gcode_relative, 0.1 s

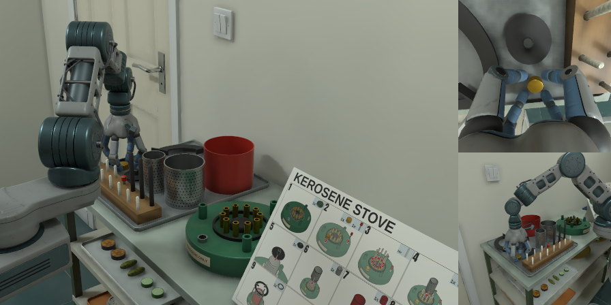R 573 235 24, 0 0 -100, -42 91 0, 44, tips 0 -31 157, 31 0 157, 0 31 157, -31 0 157. Camera -439 -1031 752, 70 59 -40, 65 -76 2

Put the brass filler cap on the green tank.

G91 G1 X0.0 Y0.0 Z0.0 A0.0 B0.0 C0.0 S38.0
M100 (thumb) 0.0 4.8 -0.4
M100 (index) -5.4 0.0 -0.1
M100 (middle) 0.0 -5.4 -0.1
M100 (ring) 5.3 0.0 -0.1
